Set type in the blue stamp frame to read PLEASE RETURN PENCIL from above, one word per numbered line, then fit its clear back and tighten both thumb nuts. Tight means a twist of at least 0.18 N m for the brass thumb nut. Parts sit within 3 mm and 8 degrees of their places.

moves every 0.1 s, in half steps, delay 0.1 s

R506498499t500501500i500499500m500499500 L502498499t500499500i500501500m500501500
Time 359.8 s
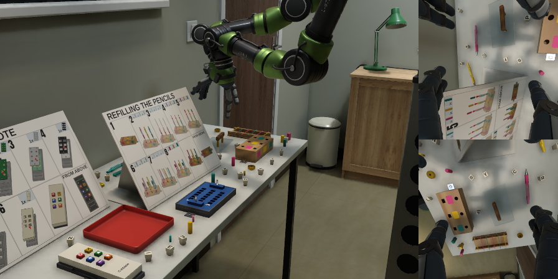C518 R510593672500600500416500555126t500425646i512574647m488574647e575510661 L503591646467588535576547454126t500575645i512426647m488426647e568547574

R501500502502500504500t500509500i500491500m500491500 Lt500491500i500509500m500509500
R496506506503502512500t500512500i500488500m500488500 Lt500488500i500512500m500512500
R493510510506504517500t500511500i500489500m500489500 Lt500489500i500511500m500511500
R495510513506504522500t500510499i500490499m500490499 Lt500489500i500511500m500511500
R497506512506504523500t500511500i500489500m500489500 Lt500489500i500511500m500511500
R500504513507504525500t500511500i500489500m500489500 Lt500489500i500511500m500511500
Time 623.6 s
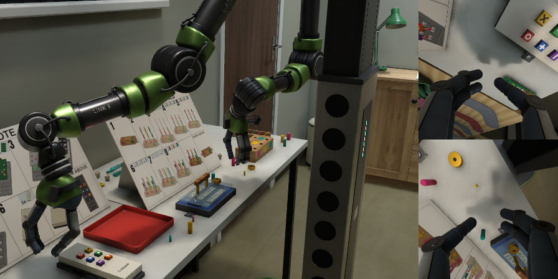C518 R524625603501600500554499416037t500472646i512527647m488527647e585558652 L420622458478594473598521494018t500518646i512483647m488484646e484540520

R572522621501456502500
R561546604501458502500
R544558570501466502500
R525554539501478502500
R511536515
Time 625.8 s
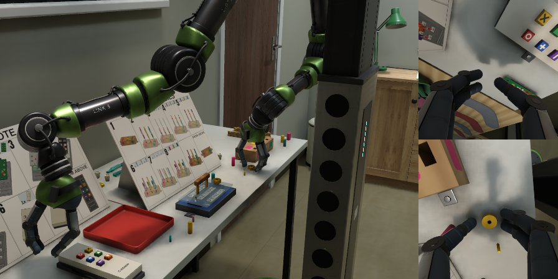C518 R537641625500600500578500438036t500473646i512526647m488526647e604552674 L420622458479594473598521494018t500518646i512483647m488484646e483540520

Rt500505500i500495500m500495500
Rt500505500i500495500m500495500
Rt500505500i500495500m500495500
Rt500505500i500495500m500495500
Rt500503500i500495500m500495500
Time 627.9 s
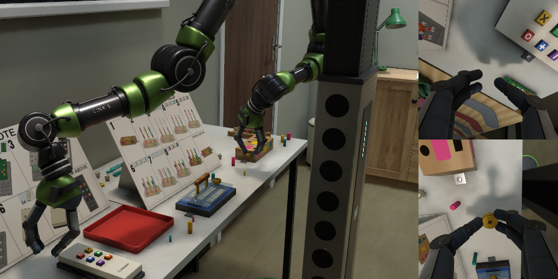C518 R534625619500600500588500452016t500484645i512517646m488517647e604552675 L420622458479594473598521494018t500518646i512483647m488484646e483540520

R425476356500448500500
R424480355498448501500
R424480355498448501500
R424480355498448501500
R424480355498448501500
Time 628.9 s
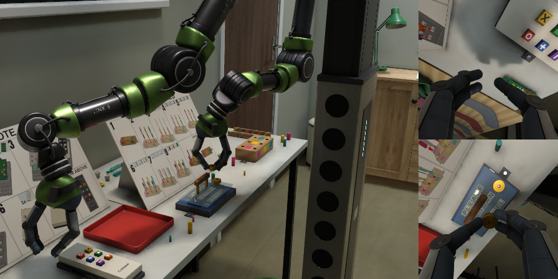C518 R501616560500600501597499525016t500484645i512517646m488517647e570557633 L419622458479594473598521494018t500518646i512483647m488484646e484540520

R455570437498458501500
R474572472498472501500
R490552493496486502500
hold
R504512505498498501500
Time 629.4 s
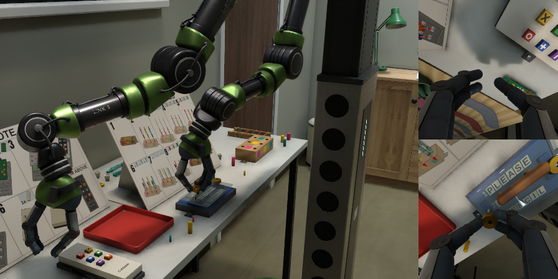C518 R492627546500600501587499550016t500484645i512517646m488517647e559552620 L419622458479594473598521494018t500518646i512483647m488484646e484541520

hold
hold
hold
hold
R501500502
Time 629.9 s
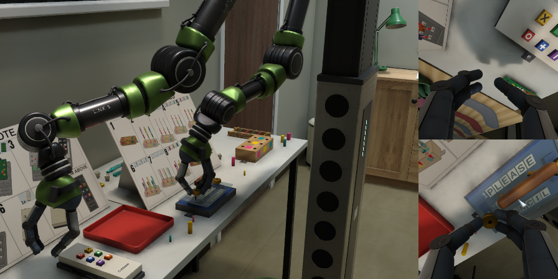C518 R492629546500600500586500551016t500484645i512517646m488517647e560552621 L419622458479594473598521494018t500518646i512483647m488484646e484540520

R501502502
R501506502
R500508500
R500508500
R500508500
R503508501
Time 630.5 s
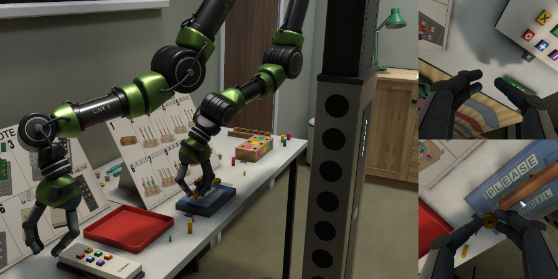C518 R491630546500600500586500551016t500484645i512517646m488517647e559552620 L419622458479594473598521494018t500518646i512483647m488484646e484541520

R503508501t500510497i500489496
hold
R503502501
hold
hold
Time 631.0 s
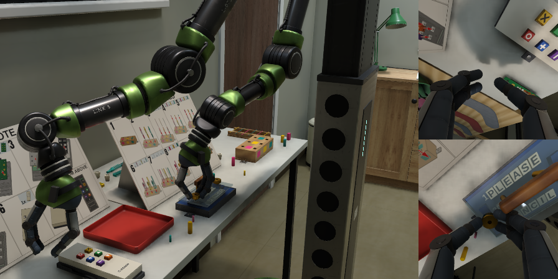C518 R492632546500600500586500551016t500483645i512516646m488517646e559551620 L419622458479594473598521494018t500518646i512483647m488484646e484540520

R501498502500526500500
R501500502500552500500
R501500502500572500500
R501500502501580502500
R501500502501582502500
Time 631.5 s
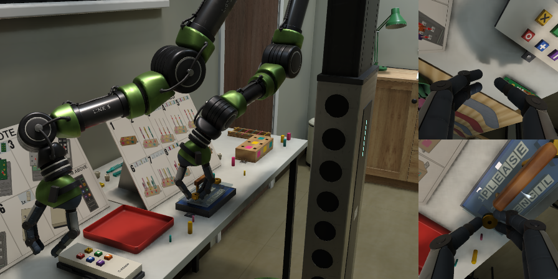C518 R492632546501600500597499525016t500483645i512516646m488517646e558550618 L419622458479594473598521494018t500518646i512483647m488484646e484540520

R501500502501578502500
R501500502499556503500
hold
hold
hold
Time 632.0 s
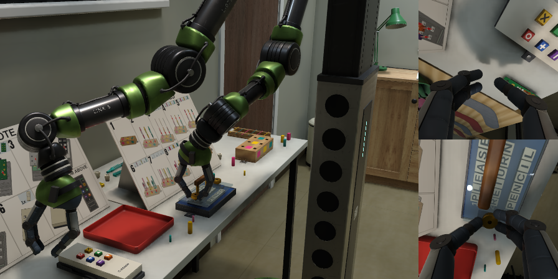C518 R492632546499600500599501484016t500483645i512516646m488517646e556547611 L420622458479594473598521494018t500518646i512483647m488484646e484540520

hold
R502498499501484497500t500508497i500493497m500492497
R502498499500470496500t500503499i500498499m500497499
R502496499501458493500t500499500i500501500m500501500
R503496501499456494500t500498500i500502500m500502500
R503494501500454496500t500497500i500503500m500503500
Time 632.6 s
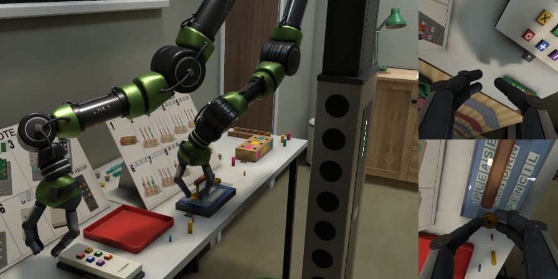C518 R491632546502600500600498496018t500483645i512518646m488518646e556548612 L419622458479594473598521494018t500518646i512483647m488484646e484540520

R503494501500454496500t500497500i500503500m500504500
R504494500500454496500t500497500i500502500
R505496502499458494500t500497500m500501500
R512498512500470496500
R519498522i500501500m500501500
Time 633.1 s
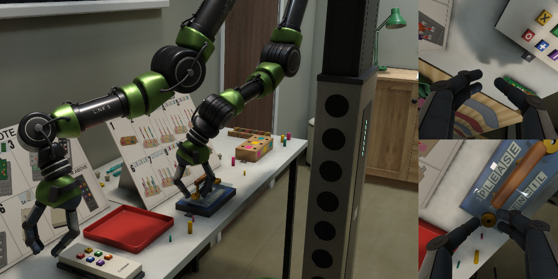C518 R492631546505600502596494528026t500478646i512521646m488522647e557549616 L419622458479594473598521494018t500518646i512483647m488484646e484541520

R523498536m500501500
R526500543
R530500541t500503499
R534502531t500505499
R533500509t500506499m500499500
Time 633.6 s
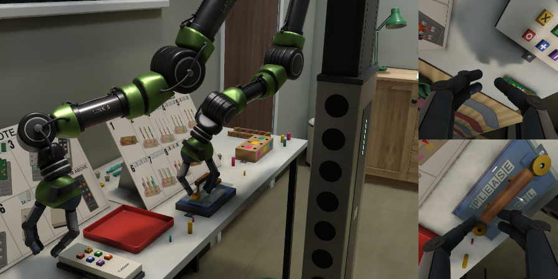C518 R495631552506600502594494534032t500473646i512522646m488522647e561553623 L419622458479594473598521494018t500518646i512483647m488484646e484541520

R528500489t500503500
R519500469t500501500
R510500456t500499500
R500498447
R489498443t500492502
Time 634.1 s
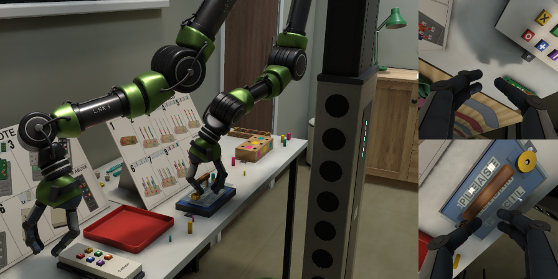C518 R500631551506600503594493534021t500483644i512522646m488522647e563553623 L420622458478594473598521494018t500518646i512483647m488484646e484540520

R478498453t500488503
R470498468t500486504
R468498493t500486503
R475500514t500495501
R485500534t500502499
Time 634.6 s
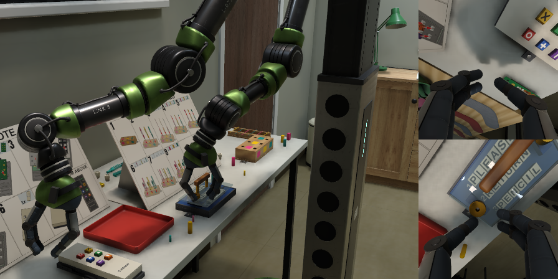C518 R496631542506600503594493534031t500474646i512522646m488522647e558549615 L419622458479594473598521494018t500518646i512483647m488484646e484540520

R495498546t500505499
R506498552
R515498552
R525502546t500506499
R533502533t500508499
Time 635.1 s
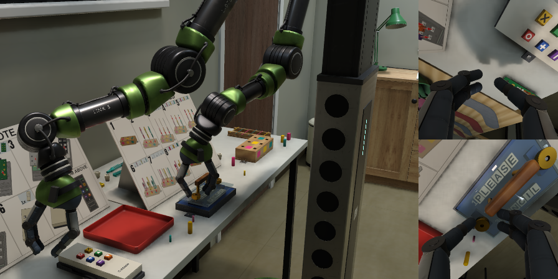C518 R494631550506600502594494534033t500471646i512522646m488522647e560552621 L419622458479594473598521494018t500518646i512483647m488484646e484541520

R533500509t500508499
R528498489t500503499
R519498469t500499500
R510500456
R500500447t500497501
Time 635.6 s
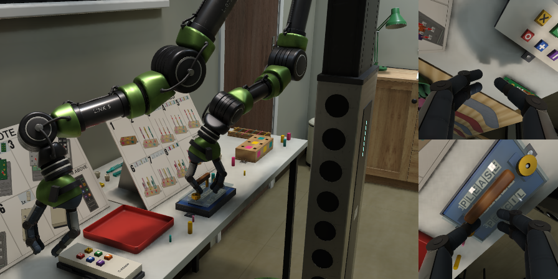C518 R500631552506600502594493534025t500480645i512522646m488522647e564554624 L420622458478594473598521494018t500518646i512483647m488484646e484540520

R489498443t500493502
R478498453t500489503
R470498468t500486503
R468498493t500486503
R475500514t500494501
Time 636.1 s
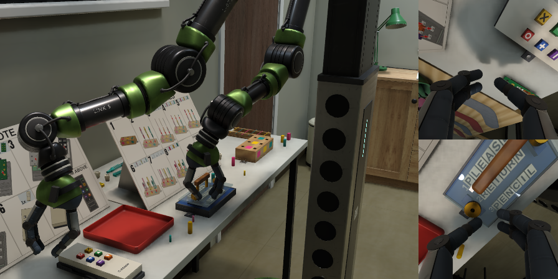C518 R498631543506600503594493534026t500478645i512522646m488522647e559550616 L420622458478594473598521494018t500518646i512483647m488484646e483540520

R486500535t500502500
R495498546t500505499
R506498552
R515500552
R525502546t500506499
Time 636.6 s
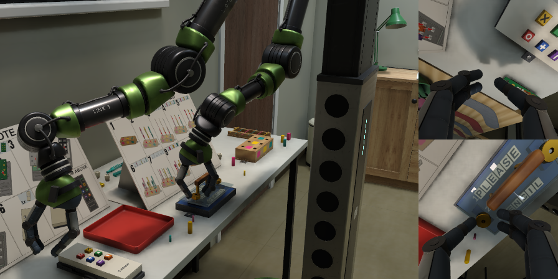C518 R494631548506600502594494534033t500472646i512522646m488522647e559551619 L419622458479594473598521494018t500518646i512483647m488484646e484541520

R533502533t500508499
R533500509t500508499
R528498489t500503499
R519498469t500499500
R510498456
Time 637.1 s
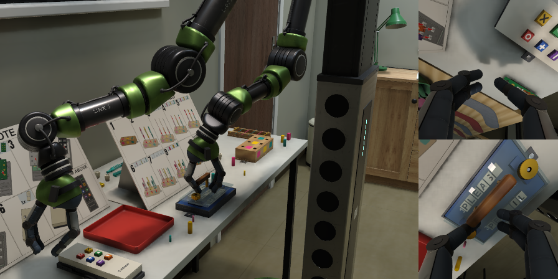C518 R499631554506600502594494534025t500479645i512522646m488522647e564554625 L420622458478594473598521494018t500518646i512483647m488484646e484541520

R500498447t500497501
R489498443t500493502
R478500453t500489503
R471500467t500487503
R477498484t500487503
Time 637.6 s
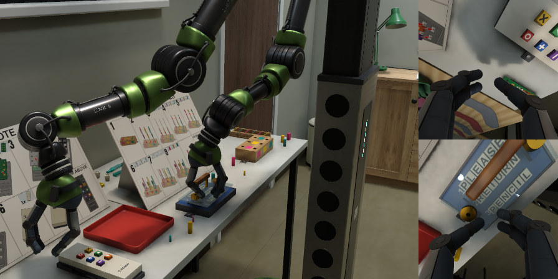C518 R500631544506600503594493534020t500484644i512522646m488522647e560551617 L420622458478594473598521494018t500518646i512483647m488484646e483540520

R489498494t500494501
Rt500501500
Rt500504499
R503498501
hold
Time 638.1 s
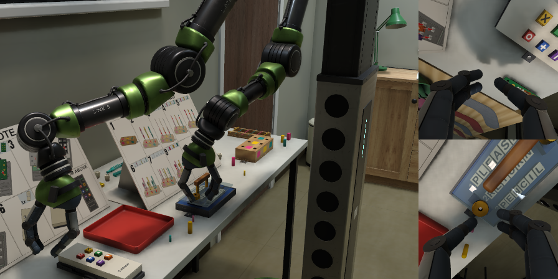C518 R496631542506600502594493534030t500474646i512522646m488522647e557549614 L419622458479594473598521494018t500518646i512483647m488484646e484541520

R497498503
R491500513
R488500527
R491500542
R499498551
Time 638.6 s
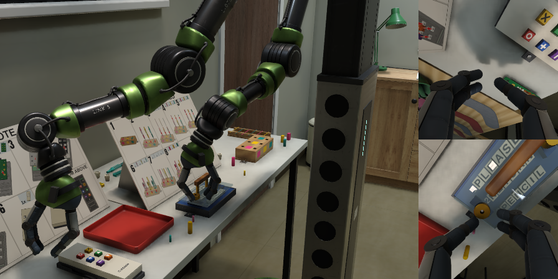C518 R495631543506600502594493534028t500476645i512522646m488522647e557549615 L419622458479594473598521494018t500518646i512483647m488484646e484540520

R510500555
R522502552t500504499
R530502541t500507499
R534500522t500508499
R532498498t500506499
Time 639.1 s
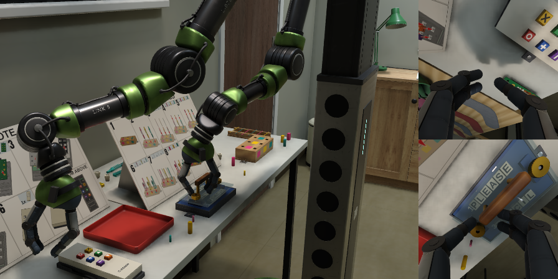C518 R496631553506600502594493534030t500474646i512522646m488522647e562553624 L419622458479594473598521494018t500518646i512483647m488484646e484541520

R525500477t500501500
R515500462t500498500
R504500452
R494498445t500495501
R482498447t500491503
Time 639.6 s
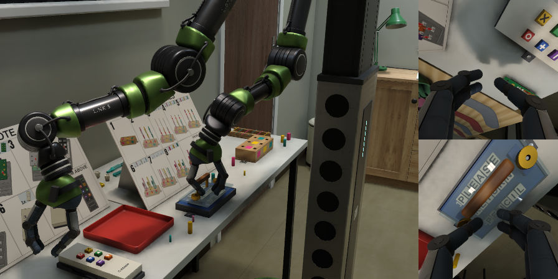C518 R501631550506600503594493534020t500484643i512522646m488522647e563553622 L420622458478594473598521494018t500518646i512483647m488484646e484540520

R474498459t500487504
R468498479t500486504
R471500505t500489502
R479498525t500499500
R489498543t500504499
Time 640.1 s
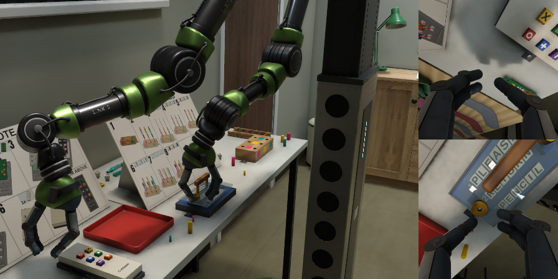C518 R496631542506600503594493534032t500473646i512522646m488522647e557549615 L419622458479594473598521494018t500518646i512483647m488484646e484540520

R501498550
R511500552
R521502550t500505499
R530502541t500507499
R534500522t500508498
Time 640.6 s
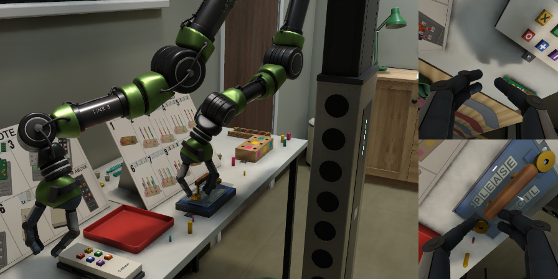C518 R495631551506600502594494534033t500472646i512522646m488522647e560552622 L419622458479594473598521494018t500518646i512483647m488484646e484541520

R532498498t500506499
R525500477t500501500
R515500460t500498500
R504500452
R494498445t500495501
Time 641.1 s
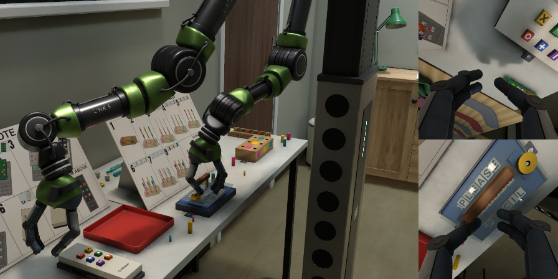C518 R500631552506600503594493534023t500481644i512522646m488522647e563554624 L420622458478594473598521494018t500518646i512483647m488484646e484540520

R482498447t500491503
R474498459t500488504
R468498479t500486504
R471500505t500489503
R480498524t500499500
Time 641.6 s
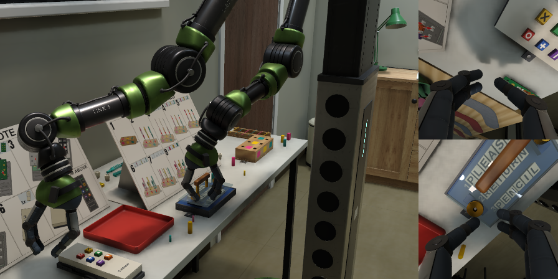C518 R497631542506600503594493534029t500476646i512522646m488522647e558549615 L419622458478594473598521494018t500518646i512483647m488484646e483540520

R491498542t500504499
R499498551
R509500553
R519502551t500505499
R530502541t500507498
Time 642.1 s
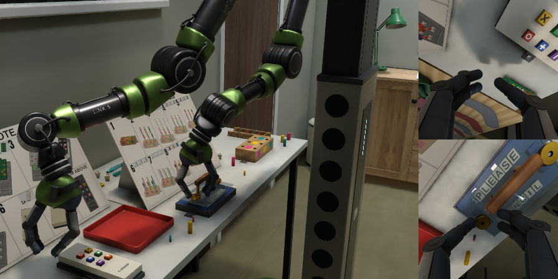C518 R494631549506600502594494534033t500471647i512522646m488522647e559552620 L419622458479594473598521494018t500518646i512483647m488484646e484541520

R534500522t500508498
R532498498t500506499
R525500477t500501500
R515500462t500498501
R504500452
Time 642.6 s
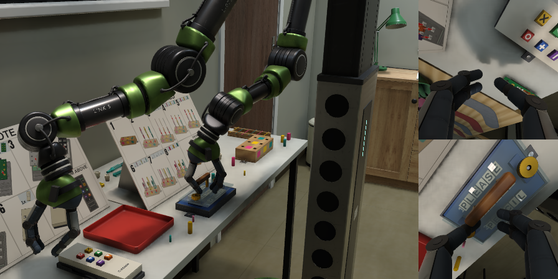C518 R499631554506600502594494534025t500480645i512522646m488522647e564554625 L420622458478594473598521494018t500518646i512483647m488484646e484540520

R494498445t500495501
R482498447t500491502
R474498459t500487503
R473498475t500486504
Rt500488503
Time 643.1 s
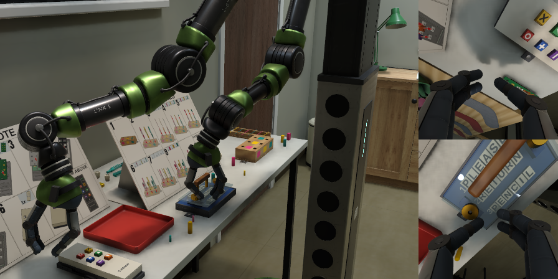C518 R499631543506600502594493534023t500482644i512522646m488522647e559550616 L420622458478594473598521494018t500518646i512483647m488484646e483540520

R493498499t500499500
R501498502t500503499
Rt500505499
hold
hold
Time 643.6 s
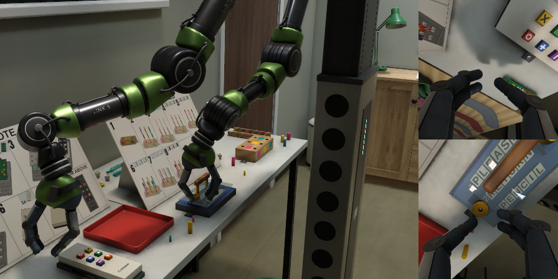C518 R496631542506600502594493534029t500475646i512522646m488522647e557549614 L419622458479594473598521494018t500518646i512483647m488484646e484541520

hold
R495498509
R490498520
R488500536
R493500547
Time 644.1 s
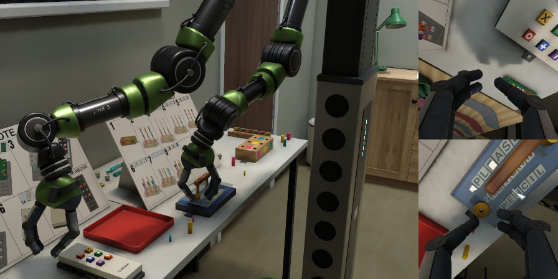C518 R495631543506600502594493534028t500477646i512522646m488522647e557549615 L419622458479594473598521494018t500518646i512483647m488484646e484541520

R505500553
R516500554
R526502547t500506499
R533502533t500507498
R534500511t500507498
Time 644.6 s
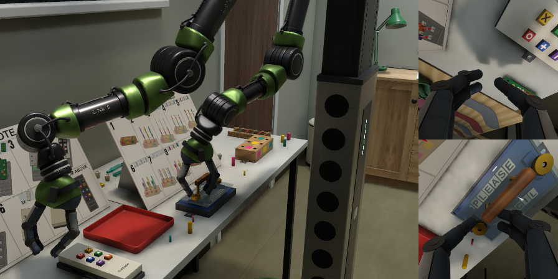C518 R495631552506600502594494534032t500473646i512522646m488522647e561553623 L419622458479594473598521494018t500518646i512483647m488484646e484541520

R530498488t500503499
R521500468t500499500
R510500456t500498501
R500500447
R487498444t500493502
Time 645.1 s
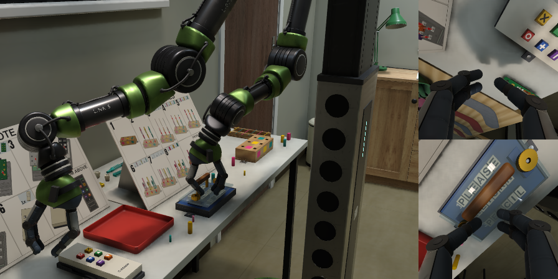C518 R501632551506600503594493534022t500483643i512522646m488522647e563553623 L420622458478594473598521494018t500518646i512483647m488484646e484540520

R478498453t500489503
R470498470t500487504
R468498493t500487503
R475500514t500495501
R485498534t500502499
